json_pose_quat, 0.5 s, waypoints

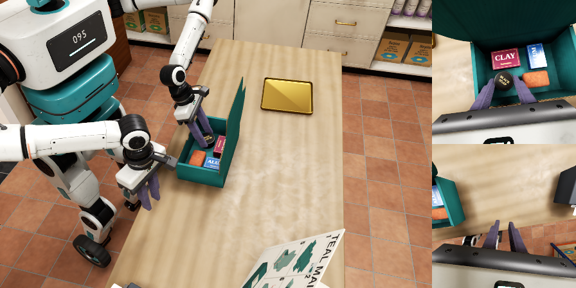R 496 -207 112, 0 0 -100, -5 -100 0, 26. L 466 130 33, 36 9 -93, 24 -97 0, 54. Base. Camera 904 -571 889, -34 59 -73, 87 49 -1
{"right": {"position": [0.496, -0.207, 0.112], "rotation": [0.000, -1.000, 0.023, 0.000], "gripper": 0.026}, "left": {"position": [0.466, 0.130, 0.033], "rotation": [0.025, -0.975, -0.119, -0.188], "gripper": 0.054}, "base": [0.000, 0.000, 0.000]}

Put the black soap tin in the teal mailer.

{"left": {"position": [0.467, 0.130, 0.032], "rotation": [0.024, -0.975, -0.118, -0.189], "gripper": 0.069}}
